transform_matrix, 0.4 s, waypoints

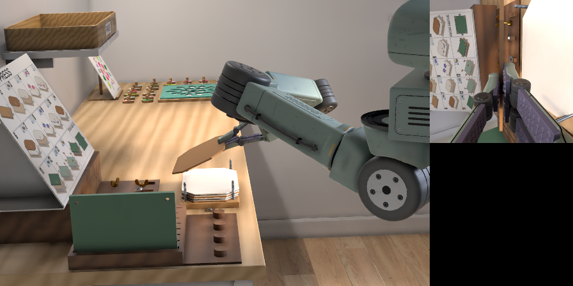R 719 -357 133, 83 37 -42, -39 -15 -91, 3. Base. Camera -13 1129 587, 44 -86 -27, -89 -45 -3
matrix: 0.395 -0.388 0.833 0.719 -0.918 -0.151 0.366 -0.357 -0.016 -0.909 -0.416 0.133; gripper: 0.003
base: 0.000 0.000 0.000

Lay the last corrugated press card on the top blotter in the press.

matrix: 0.458 -0.334 0.824 0.705 -0.889 -0.174 0.423 -0.382 0.002 -0.926 -0.377 0.123; gripper: 0.000
